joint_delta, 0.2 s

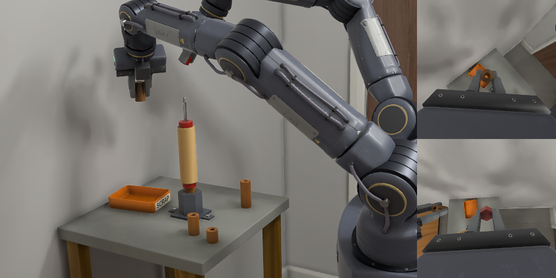R joints 19 25 55 73 -54 74 -137, 581 -201 344, 54 0 -84, -18 -98 -12, 24. L joints -14 51 26 42 -20 71 150, 647 -45 289, 29 -48 -83, -85 -52 1, 23. Torso joints 381. Base. Camera 42 1269 563, 31 -91 -27, -95 -31 -5

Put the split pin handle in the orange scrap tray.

R500500500500500500500476 L515541488516499438485477 B500500500
